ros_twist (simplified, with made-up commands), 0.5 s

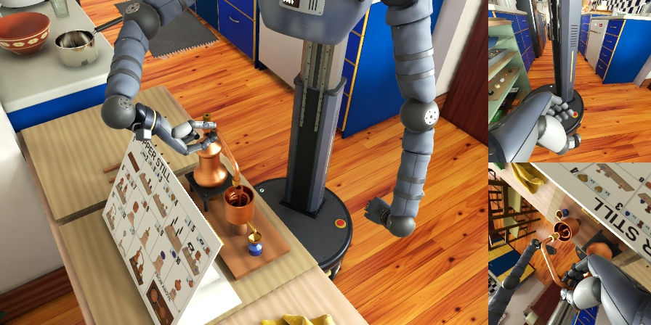R 482 -52 1097, -83 56 2, 11 20 -98, 6, tips 16 36 124, 24 57 126, 6 56 125, -10 43 56, -22 41 51. L 113 366 654, -58 21 -79, 33 94 1, 37, tips 15 -21 124, 21 -72 126, 4 -73 125, -13 -73 121, -28 -75 109. Base. Camera 1127 414 1758, -62 -36 -70, -50 87 0

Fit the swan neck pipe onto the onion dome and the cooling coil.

right_twist: {linear: {x: -0.002, y: 0.001, z: -0.015}, angular: {x: 0.08, y: -0.04, z: 0.02}}
right_gripper: {position: 0.000}
right_thumb: {thumb_x: -0.002, thumb_y: 0.002, thumb_z: -0.002}
right_index: {index_x: 0.000, index_y: 0.000, index_z: 0.000}
right_middle: {middle_x: 0.002, middle_y: 0.002, middle_z: 0.000}
right_ring: {ring_x: 0.000, ring_y: 0.000, ring_z: 0.000}
right_little: {little_x: 0.000, little_y: 0.000, little_z: 0.000}
left_twist: {linear: {x: 0.000, y: 0.000, z: 0.000}, angular: {x: 0.00, y: 0.00, z: 0.00}}
left_gripper: {position: 0.037}
left_thumb: {thumb_x: 0.000, thumb_y: 0.000, thumb_z: 0.000}
left_index: {index_x: 0.000, index_y: 0.000, index_z: 0.000}
left_middle: {middle_x: 0.000, middle_y: 0.000, middle_z: 0.000}
left_ring: {ring_x: 0.000, ring_y: 0.000, ring_z: 0.000}
left_little: {little_x: 0.000, little_y: 0.000, little_z: 0.000}
cmd_vel: {linear: {x: 0.000, y: 0.000}, angular: {z: 0.000}}
